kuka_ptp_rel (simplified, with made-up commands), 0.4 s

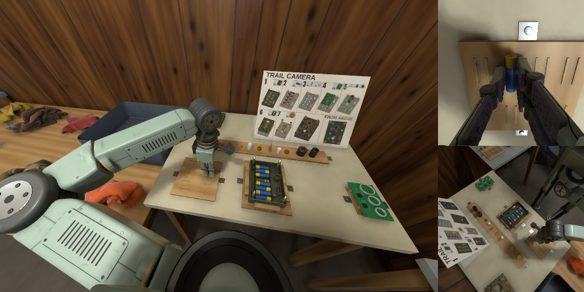R joints -84 97 75 133 75 96 40, 550 96 30, 0 0 -100, -100 2 0, 14. Torso joints 618. Base. Camera 236 12 489, 69 10 -71, 15 -99 0

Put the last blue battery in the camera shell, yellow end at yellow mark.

PTP_REL {A1 3.16, A2 2.52, A3 -3.16, A4 -0.25, A5 -4.00, A6 0.53, A7 -3.81}
GRIP(7.7)
